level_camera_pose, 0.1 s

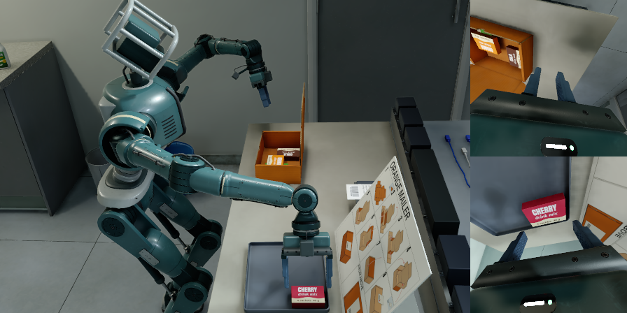R 96 934 886, -4 89 -46, 100 0 -8, 91. L 45 859 1736, 21 93 -29, 21 24 95, 30. Base. Camera 1001, -5 53 85, 100 9 0
R524734471496589454600500492091 L511715684521593471521524595030 B500500500

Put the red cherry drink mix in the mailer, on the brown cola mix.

R524738471496589454600500491091
